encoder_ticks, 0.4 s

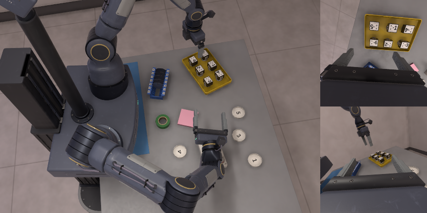R joints 27 73 20 93 56 61 39, 461 6 154, 0 100 1, 97 0 -25, 99. L joints 5 31 -22 109 -14 34 16, 407 356 140, 0 0 -100, 48 -88 0, 110. Torso joints 585. Base. Camera 367 -600 1326, -7 48 -87, 100 2 -7
2356,2877,2277,3105,2687,2737,2489,99,2105,2400,1799,3290,1894,2437,2232,110,585,0,0,2048

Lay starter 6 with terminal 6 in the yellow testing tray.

2356,2878,2277,3105,2687,2737,2488,110,2087,2364,1794,3286,1889,2481,2237,109,585,0,0,2048
